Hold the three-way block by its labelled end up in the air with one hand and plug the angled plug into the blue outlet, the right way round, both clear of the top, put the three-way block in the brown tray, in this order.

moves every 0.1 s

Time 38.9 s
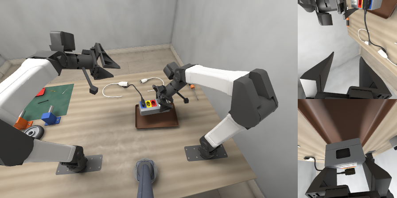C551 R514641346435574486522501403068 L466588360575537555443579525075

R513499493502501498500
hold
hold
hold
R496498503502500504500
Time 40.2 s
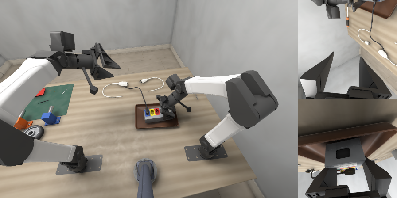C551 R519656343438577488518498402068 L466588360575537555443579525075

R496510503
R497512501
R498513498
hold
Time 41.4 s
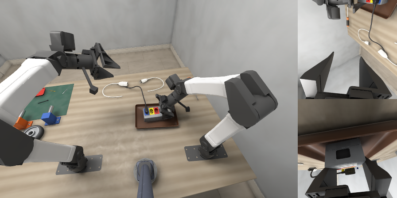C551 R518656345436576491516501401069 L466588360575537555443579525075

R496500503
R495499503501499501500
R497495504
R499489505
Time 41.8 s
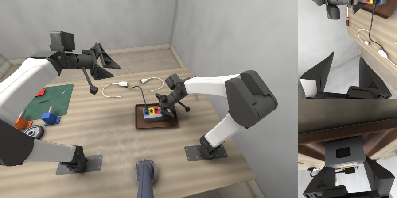C551 R517656345436576490516501401075 L466588360575537555443579525075

R500479504501500502500
R502469503502499503500
R502462504
R502460505
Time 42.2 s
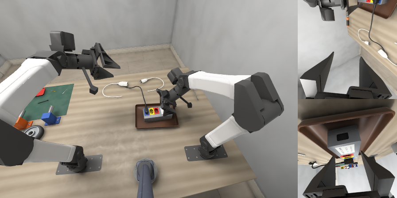C551 R519645346435575490517502401075 L466588360575537555443579525075

R504457503502500502500
R508454502
R510451502
R512451502
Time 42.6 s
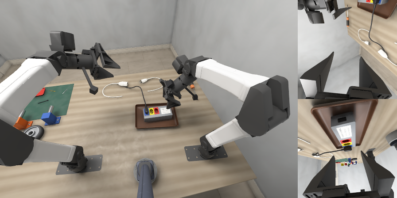C551 R522628347434575491516503401075 L466588360575537555443579525075

R510460502
R507470501
R503481501
hold
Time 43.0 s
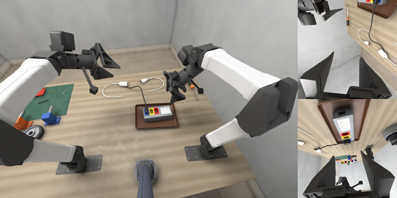C551 R525619347434575491517503401075 L466588360575537555443579525075

hold
hold
hold
hold
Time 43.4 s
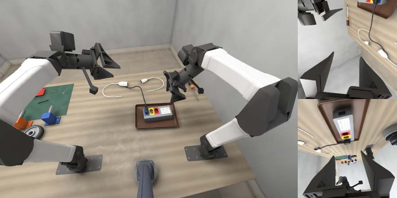C551 R525619347434575492516503401075 L466588360575537555443579525075

hold
hold
hold
hold
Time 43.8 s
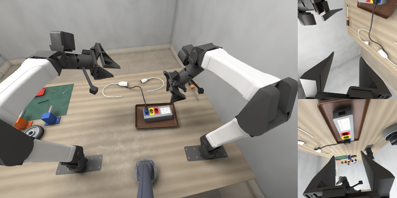C551 R525619347434575492516503401075 L466588360575537555443579525075

done
